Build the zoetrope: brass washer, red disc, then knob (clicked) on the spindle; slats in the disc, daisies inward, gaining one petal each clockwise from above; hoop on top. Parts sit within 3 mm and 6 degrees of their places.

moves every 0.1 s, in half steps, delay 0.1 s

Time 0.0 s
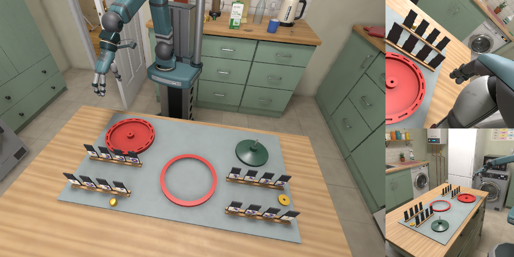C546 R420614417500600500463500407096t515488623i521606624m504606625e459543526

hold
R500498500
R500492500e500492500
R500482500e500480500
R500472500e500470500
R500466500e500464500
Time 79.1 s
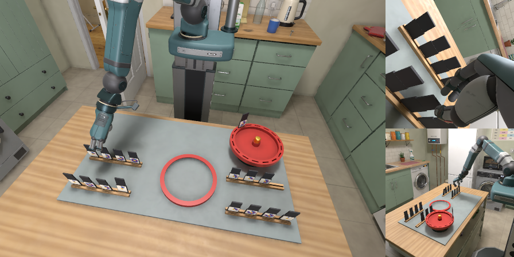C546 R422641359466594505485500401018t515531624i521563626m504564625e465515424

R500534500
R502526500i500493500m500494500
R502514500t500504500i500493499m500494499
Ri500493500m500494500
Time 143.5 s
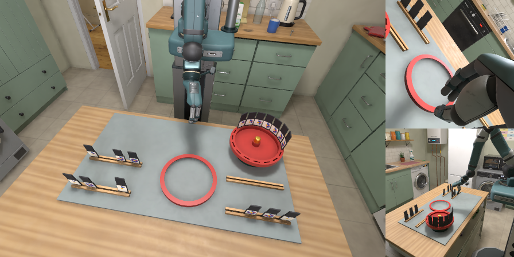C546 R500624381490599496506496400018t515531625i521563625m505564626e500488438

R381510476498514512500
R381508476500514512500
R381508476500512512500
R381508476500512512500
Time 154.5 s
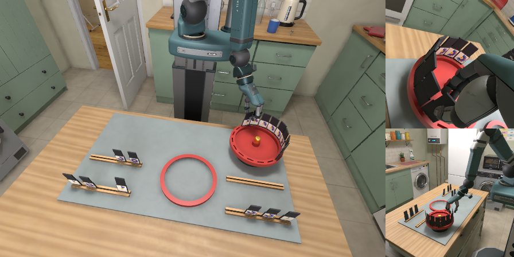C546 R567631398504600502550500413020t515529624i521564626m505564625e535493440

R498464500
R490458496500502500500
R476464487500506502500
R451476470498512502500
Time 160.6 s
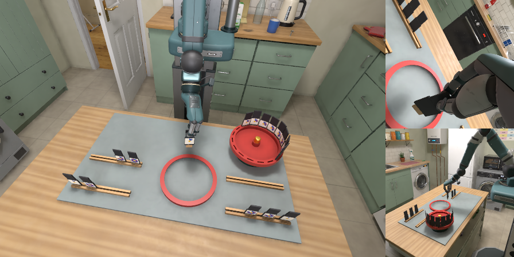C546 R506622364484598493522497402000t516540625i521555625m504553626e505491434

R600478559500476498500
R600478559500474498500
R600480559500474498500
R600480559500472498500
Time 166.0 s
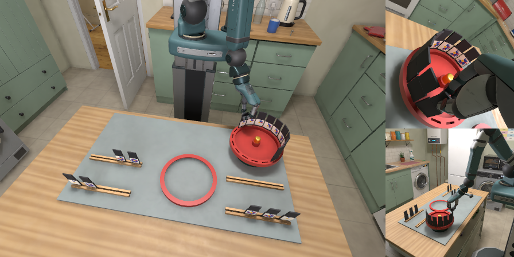C546 R562630396496600496557499418000t515540625i521554625m504553626e532493440

R508500504506508494500t501512496m500495498
R506500504504506496500t500509497i500495498m500497498
Rt500503499i500498499m500499499
Rt500499500i500501500m500501500
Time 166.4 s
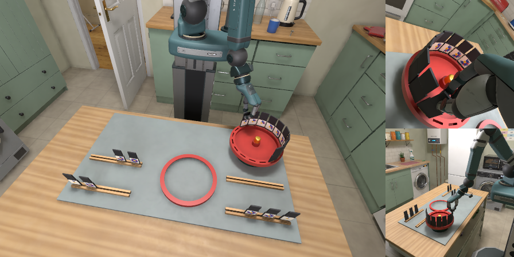C546 R564630397500600500552500415000t515539625i521555625m504553626e533493440

Rt500497500i500503500m500503500
Rt500495500i500505500m500505500
Rt500491500i500510500m500511500
Rt500493500i500506500m500508500
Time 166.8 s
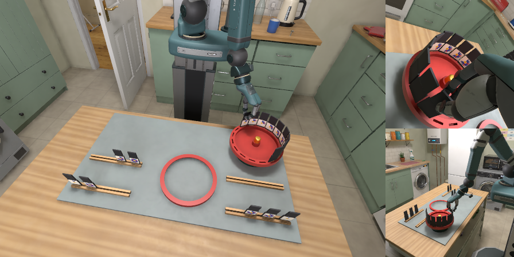C546 R564630397500600500552500415007t515536625i521559625m504556625e533493440

Rt500496500i500502500
Rt500500499i500499500
hold
hold
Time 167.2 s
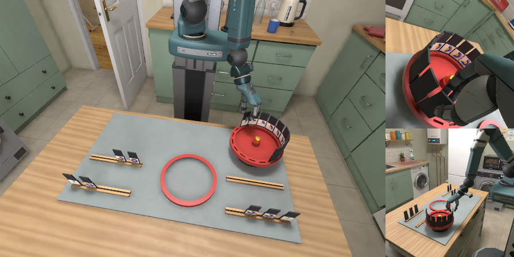C546 R564630397500600500552500415017t515531624i521563625m504563626e533493440

hold
hold
R500482500
R498466500
R490460496500502500500
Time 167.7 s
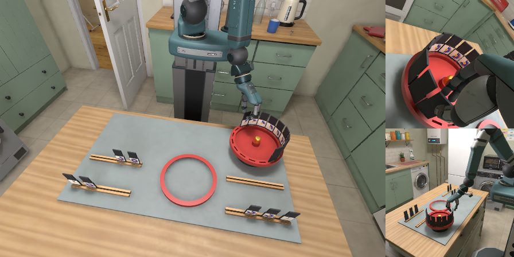C546 R564628397500600500552500415017t515531624i521563625m504563626e532492441

R476464491500506500500
R449474478498512502500
R425484468498516504500t500499500i500501500
R407492461496520504500
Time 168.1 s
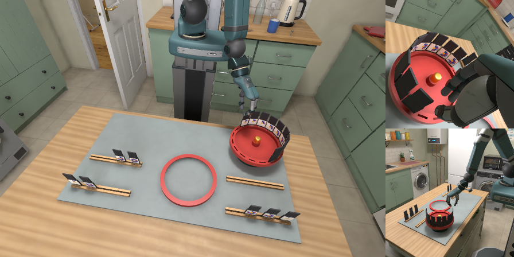C546 R556621394499600499547499412017t515531624i521563625m504563626e526487446

R399498457496520506500
R395502455496522506500
R392504453496522506500
R390506453496522506500
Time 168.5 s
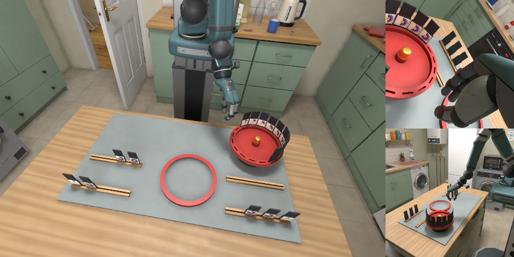C546 R536621386496600497533499406018t515530624i521564625m504563626e518486443

R391508455498520508500
R391508455498520508500
R391506455496520508500
R389508458498518508500
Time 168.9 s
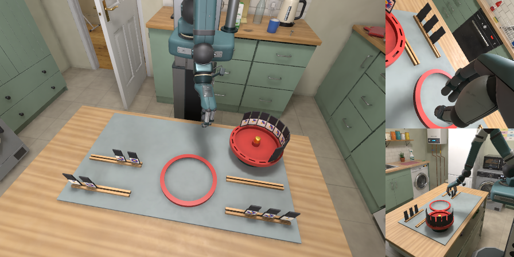C546 R515622377491600497519499402018t515530624i521564625m504563626e509488439

R391508455498518508500
R391506455498516508500
R391506455498516508500
R391508457498514508500
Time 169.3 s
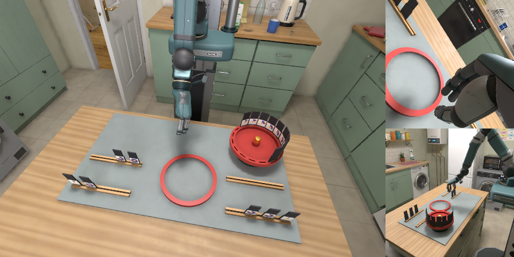C546 R493624367486599497507498400018t515530624i521564625m504563626e500491434

R391508457498514508500
R393506457500512508500
R393506457500512508500
R393506457500510508500
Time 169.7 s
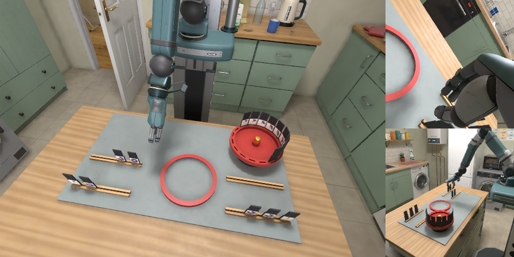C546 R468625357481598499496499400018t515530624i521564625m504563626e488497429

R395508457500510508500
R395508457500508508500
R395506457500508508500
R395506457500508508500
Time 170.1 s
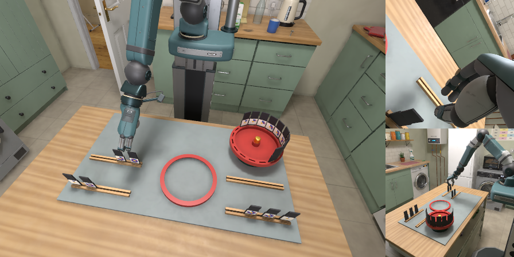C546 R446627348476597502490499400018t515530624i521564625m504563626e478505425

R395508459500506508500
R397508459500504508500
R399510457500504506500
R397512457500504506500
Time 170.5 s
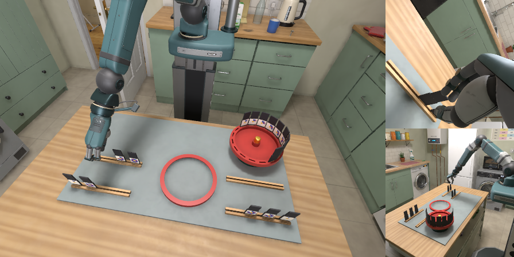C546 R427628341472596503487500401018t515530624i521564625m504563626e471512423

R399516459500504508500
R411520463500502506500
R429526470500502506500
R457530481
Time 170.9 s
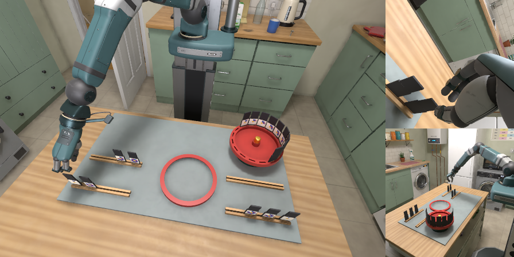C546 R407632333469595506484500401018t515530624i521564625m504563626e463526419

R482528493
R496516498
R500506500
hold
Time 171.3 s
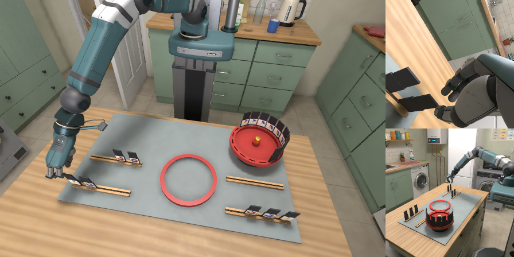C546 R403637331467594505484500401018t515530624i521564625m504563626e460534418

hold
R500512496500498502500
R500524494500496504500
R500534494
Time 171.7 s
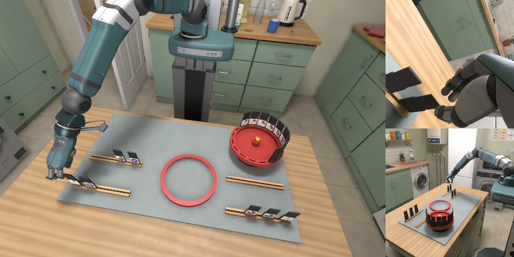C546 R403639330466594505485500401018t515530624i521564625m504563626e460537417

R500534498t500504500i500495500m500494500
R502532500
R502526500500500500500i500495500m500494500
Rt500504500i500495500m500494499
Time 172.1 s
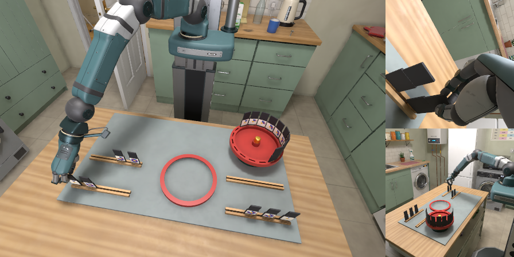C546 R403645330466594505486500401011t515533624i521560625m504558626e459541416

R500504500i500495500m500494500
Rt500503500i500495500m500494500
R500498500t500504500i500494500
R500484500t500501499i500499499m500499499
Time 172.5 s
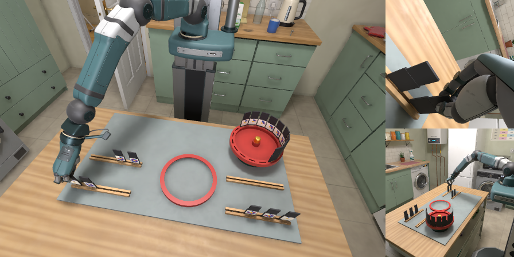C546 R403646330466594505486500401002t515536624i521554626m504552626e459542416

R502468500t500505498i500497498m501499498
R518460503500498500500t501509497i500496497m501497498
R540460509500496500500t501510497
R568462514500492500500
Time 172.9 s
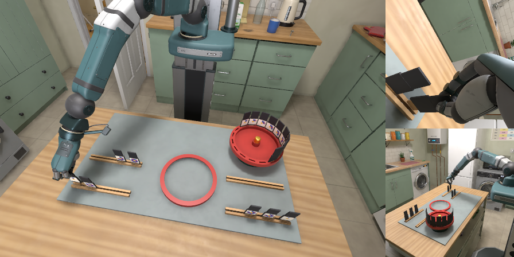C546 R405640330466594504487500401000t515537624i521553625m504552625e460537416

R589466519500490500500i499495498m500496498
R603470523500488498500
R607474523500488498500
R611478522500488498500
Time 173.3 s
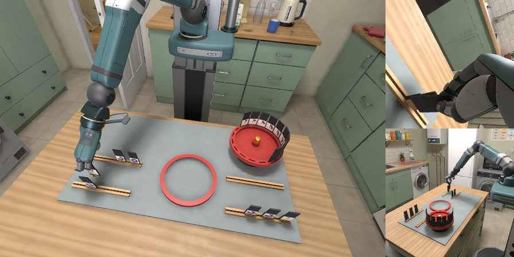C546 R427632335466594500496499400000t515538624i521553625m504552625e470519419

R611480522500486498500
R611480524500486498500
R609480527500486498500
R609480529498484498500
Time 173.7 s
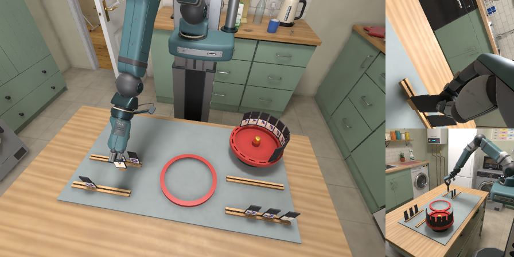C546 R447629339466594496504498400000t515538624i521553625m504552625e478511421

R609482531498484498500
R607482535500484498500
R605482539500484498500
R605482543500482498500
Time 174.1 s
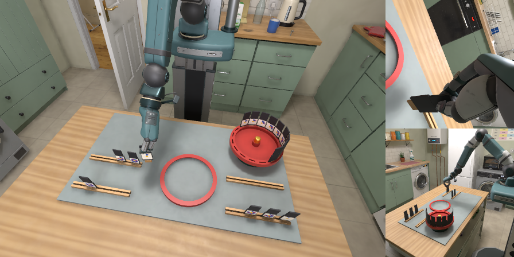C546 R472624347468594491518496402000t515538624i521553625m504552625e491500426

R605484545500482498500
R606484547500482498500
R604482549500480498500
R602482551500480498500
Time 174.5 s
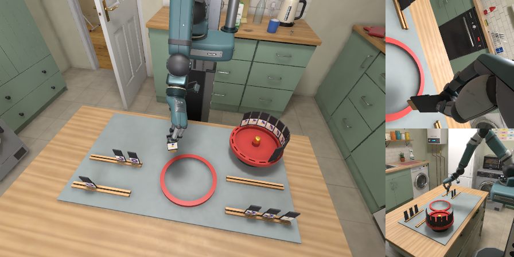C546 R494620357470594486531496405000t515538624i521553625m504552625e500493432

R602484553500480498500
R600486555500478498500
R600484557500476498500
R600484557500476498500
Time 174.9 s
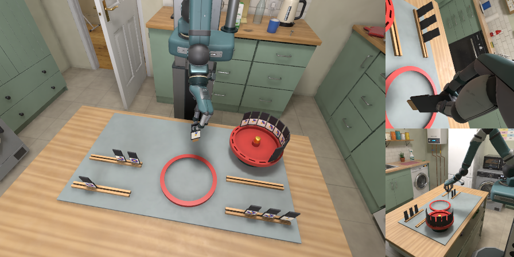C546 R514617368473594481545495411000t515538624i521553625m504552625e508487439

R600484559500476498500
R600486559502474498500
R600488559500474498500
R600490561500472498500
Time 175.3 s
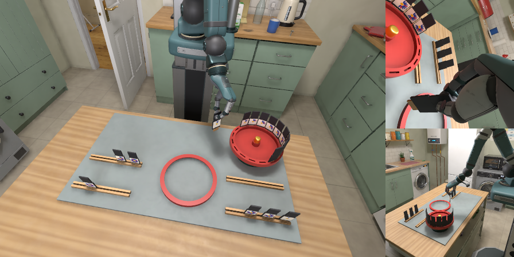C546 R534614381478595476561494421000t515538624i521553625m504552625e515484447

R600494559500472498500
R590500553502476498500i500496499m500496498
R573512546502480498500
R549530528500488498500
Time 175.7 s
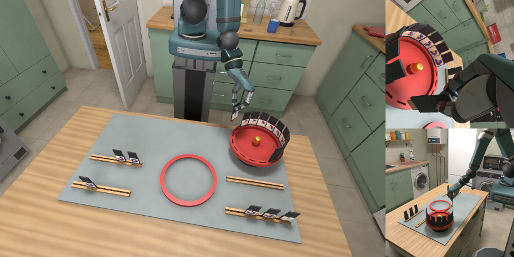C546 R550613390483595473573494432000t516538624i521553625m504552625e520482451

R524544511500494498500
R510546504
R504538502
R502522502
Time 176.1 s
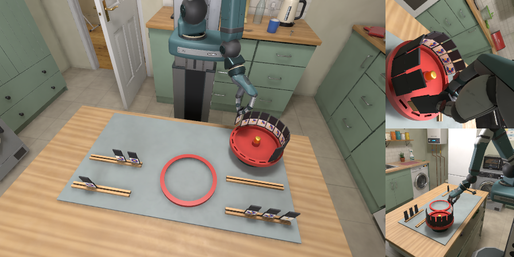C546 R554622393484595472576493435000t516538624i521553625m504552625e526487445

hold
hold
hold
R508504502498494504500
R514508502496488506500
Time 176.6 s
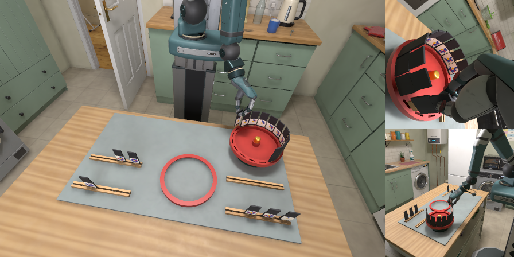C546 R555624393485595472576493435000t516538624i521553625m504552625e528489443

R512508500
R504506500
R500506500
R500510500
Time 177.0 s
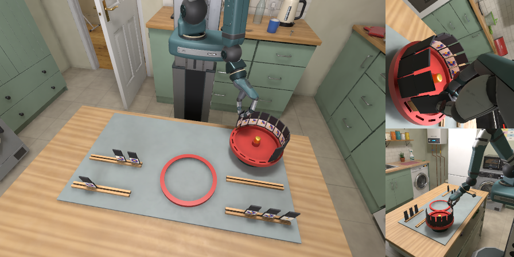C546 R557625393484594470579494439000t516538624i521553625m504552625e530491441

R500512500
R500512500
R500510500
R500508500
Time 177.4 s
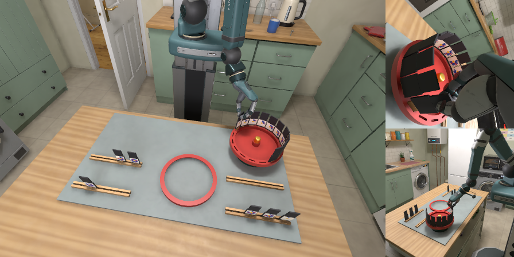C546 R557628393484594470579494439000t516538624i521553625m504552625e531493439

R500506502
hold
hold
hold
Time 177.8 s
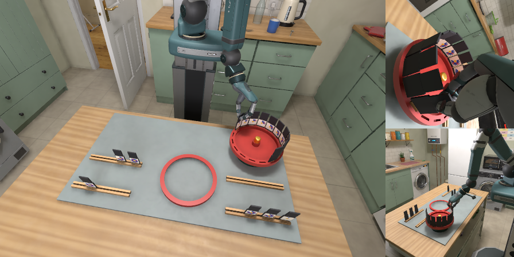C546 R557629393484594470579494439000t516538624i521553625m504552625e532493438

R500506500
R502512500502500500500
R504508502504504498500
R506502504506506496500
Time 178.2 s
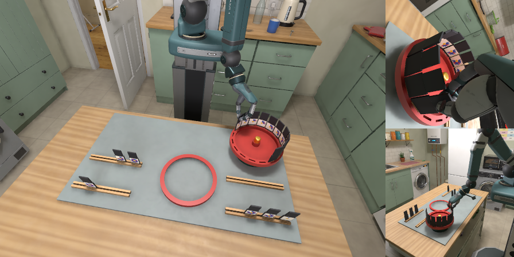C546 R557630393484594471579495439000t516538624i521553625m504552625e532494438

R508498506510510492500
R512498508514514490500
R516498509516518487500
R520500509518522485500
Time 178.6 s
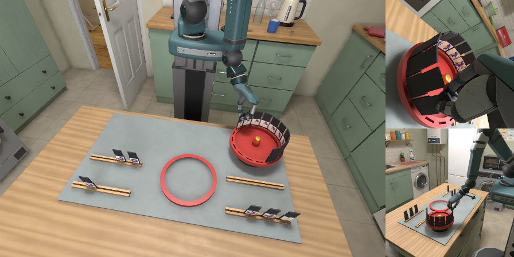C546 R559630395487597480573495432000t516538624i521554625m504551625e532494438

R522498509517524483500
R522498509517524481500
R524500509515526482500
R524500507515526480500
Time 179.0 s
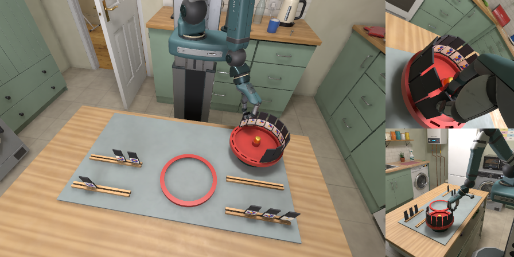C546 R564630397498600493559496419000t516538624i521554625m504551624e533493440

R524500505515526480500
R526500505513524480500
R526500505511524480500t499509497i500494498m500498499
R524500503511526478500
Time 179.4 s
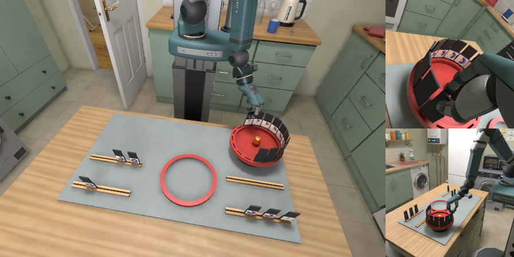C546 R570630398514599503540497408000t516538624i521554626m504550624e536494440

R524500501511526476500
R524500499509524476500
R524500499507524476500
R522500497507524474500
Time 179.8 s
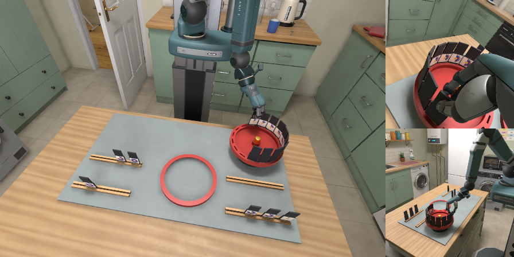C546 R575630398529595506524499403000t516538624i522555626m504550624e537496439

R520502497505522474500
R518502497503520476500
R516502497503516480500
R512502498503512482500
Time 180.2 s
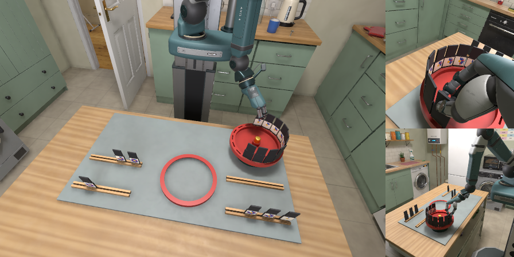C546 R580630398547588503508499400000t516538624i522555626m504550624e540499437

R508500498502508486500i499493497m500499500
R506500498500506492500t499507498i499494498
R504500500500502496500t500502499i500498499m500499500
Rt500499500i500501500m500501500
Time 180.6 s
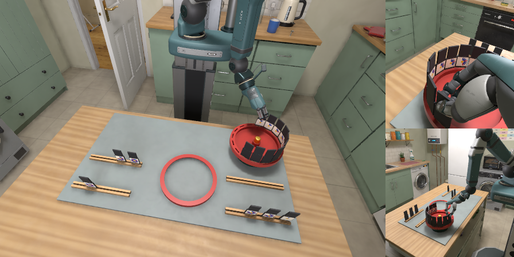C546 R582630397554584501502500400000t516537624i522555626m504550624e542501436

Rt500497500i500503500m500503500
Rt500495500i500505500m500506500
Rt500490500i500511499m500513500
Rt499493501i500509500
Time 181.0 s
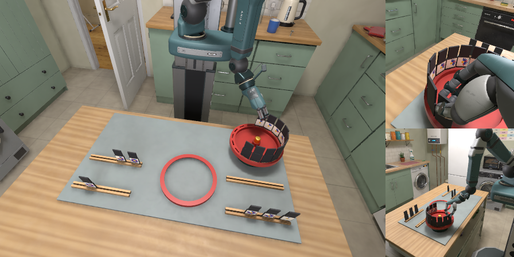C546 R582630397554584501502500400011t516532624i522560625m504556624e542501436

Rt499497500i500505500m500508501
hold
Rt500501500
Ri499500500m500501500
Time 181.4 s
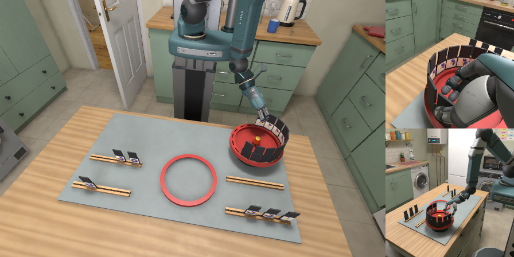C546 R582630397554584501502500400021t515529624i522565625m504564625e542501436

hold
hold
hold
R500484500
R500466498
